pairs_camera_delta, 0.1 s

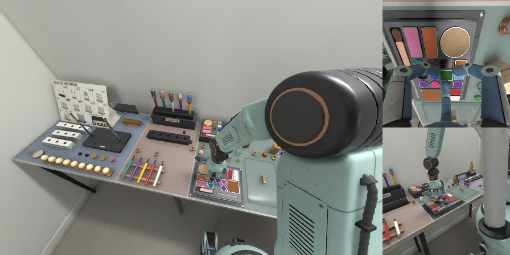R 119 237 681, 1 67 75, 66 -56 50, 27, tips 0 -21 132, 19 11 132, -18 11 131. Base. Camera 713, 0 -66 -75

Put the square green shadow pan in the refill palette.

position x=-4 y=+7 z=+10 rotation rx=+0.3 ry=-0.3 rz=+0.4 grip=-15 thumb thumb_x=+0 thumb_y=+2 thumb_z=-1 index index_x=-3 index_y=-2 index_z=-2 middle middle_x=+2 middle_y=-1 middle_z=+0 | base forward=+0 left=+0 turn_left=+0.0
